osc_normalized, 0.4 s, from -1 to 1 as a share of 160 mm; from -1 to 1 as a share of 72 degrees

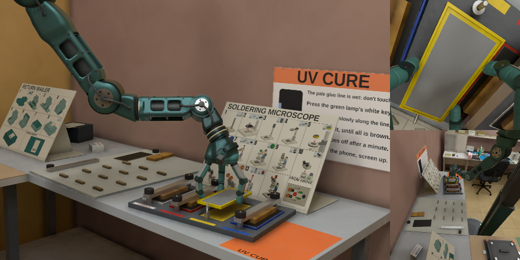R 519 -267 55, -1 0 -100, -49 87 0, 91, tips 0 -61 152, 43 25 152, -43 25 152. Base. Camera -106 -1392 467, 43 89 -18, 90 -43 2

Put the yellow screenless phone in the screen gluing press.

[0.004, 0.001, -0.138, 0.003, -0.001, 0.003, -0.03, 0.000, -0.083, 0.005, 0.029, 0.060, 0.011, -0.028, 0.059, 0.007, 0.000, 0.000, 0.000]
